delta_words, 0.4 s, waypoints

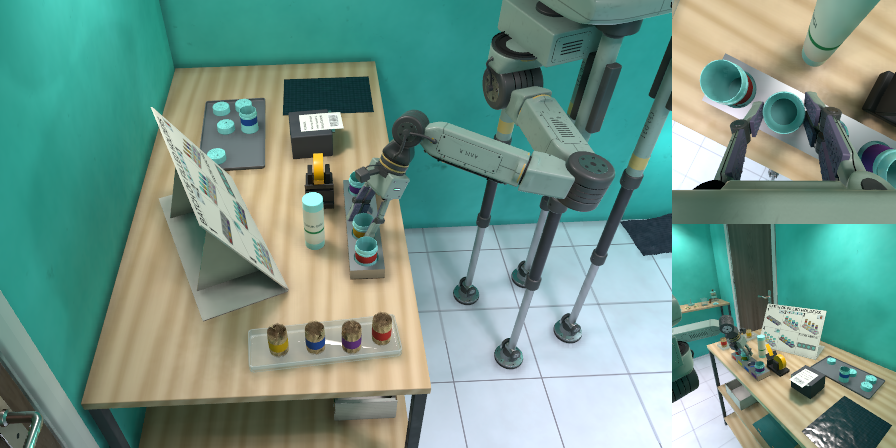R 49 968 991, -39 90 -22, -49 0 87, 51. Base. Camera 1031, -1 70 71, 100 2 0

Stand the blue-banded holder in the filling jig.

R up 5 tipaway 0 open 7 B500500500
